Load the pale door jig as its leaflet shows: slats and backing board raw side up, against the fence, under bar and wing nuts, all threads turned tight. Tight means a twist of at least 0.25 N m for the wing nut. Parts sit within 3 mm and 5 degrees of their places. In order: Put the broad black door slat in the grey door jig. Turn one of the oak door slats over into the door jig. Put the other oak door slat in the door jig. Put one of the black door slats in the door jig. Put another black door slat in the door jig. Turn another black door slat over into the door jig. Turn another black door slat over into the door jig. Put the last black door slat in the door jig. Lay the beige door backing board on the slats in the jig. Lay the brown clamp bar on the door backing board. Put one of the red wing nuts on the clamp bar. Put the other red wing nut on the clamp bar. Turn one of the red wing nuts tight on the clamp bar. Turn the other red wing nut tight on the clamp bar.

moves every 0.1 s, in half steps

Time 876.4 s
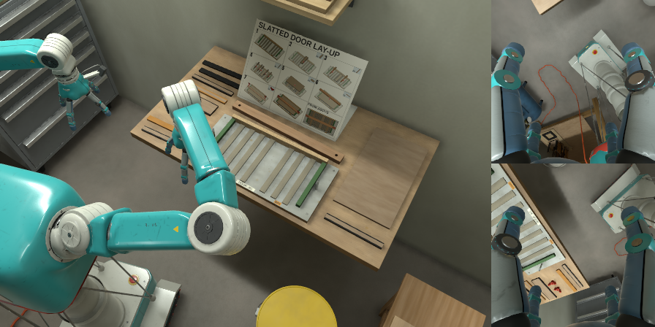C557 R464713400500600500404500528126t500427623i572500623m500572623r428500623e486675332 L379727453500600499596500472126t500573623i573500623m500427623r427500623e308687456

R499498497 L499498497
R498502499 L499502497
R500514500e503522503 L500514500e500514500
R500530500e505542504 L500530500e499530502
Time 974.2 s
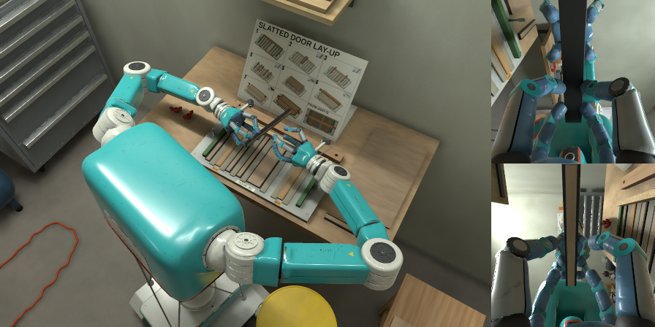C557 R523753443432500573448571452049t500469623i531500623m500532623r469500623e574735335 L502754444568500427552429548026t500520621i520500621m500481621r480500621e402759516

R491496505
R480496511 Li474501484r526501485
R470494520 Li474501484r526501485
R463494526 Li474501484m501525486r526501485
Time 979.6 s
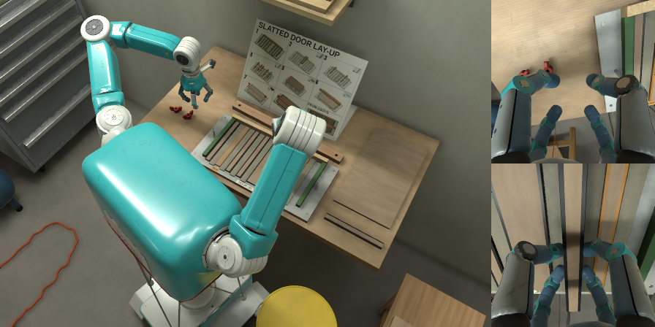C557 R524786434499600500521501402027t500480621i520500622m500520622r480500622e527676388 L454767495500600500600500497044t500529623i529500623m500471623r471500623e384711515

R498502499
R500508500
R500514500501502498500e489508515
R497518501e488510517
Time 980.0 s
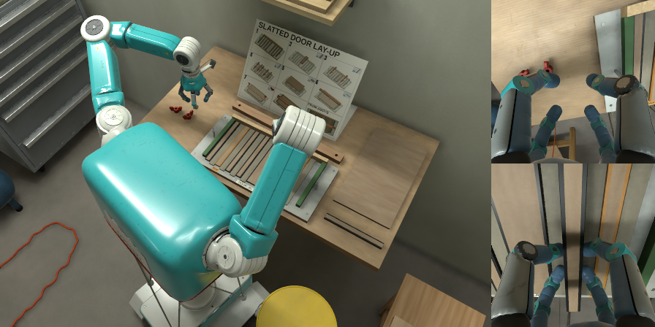C557 R524788434499600501520501402027t500480621i520500622m500520622r480500622e526677389 L454767495500600500600500497044t500529623i529500623m500471623r471500623e384711515

R499516502e496512516
R503512503
R504506506
R504502506t500512494i482499491m499481490r519499490
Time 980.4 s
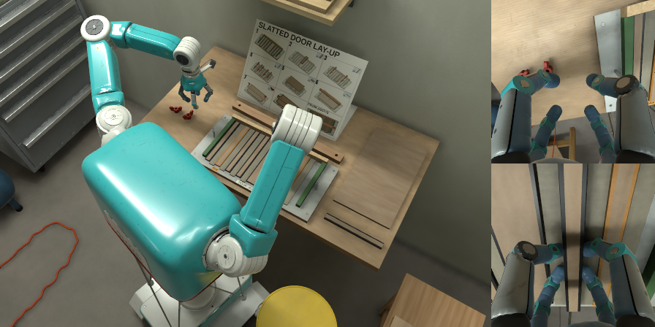C557 R524791435500600501520501402027t500480621i520500622m500520622r480500622e526679392 L454767495500600500600500497044t500529623i529500623m500471623r471500623e384711515

R502498505i482499491m499481490r519499490
R500498504i482499491m499481490r519499490
Rt500514493i479499489m499478488r522499488
R503498503500500500500t500516492i476499487m499475486r525499486
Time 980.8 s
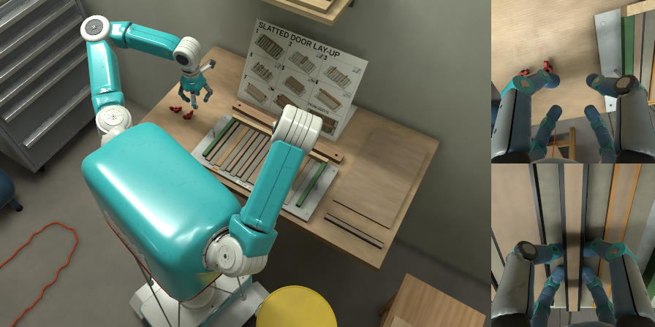C557 R524791436500600500520500402027t500480621i520500622m500520622r480500622e526679392 L454766495500600500600500497044t500529623i529500623m500471623r471500623e384711515

Rt500518490i473499484m499472483r527499483
Ri474499484r527499483
Rt500514493i480499489m499479488r521499488
R503496503t500505498i493500497m500492497r508500497
Rt500499500i501500500m500501500r499500500
R504496502t500498500i502500500m500502500r498500500
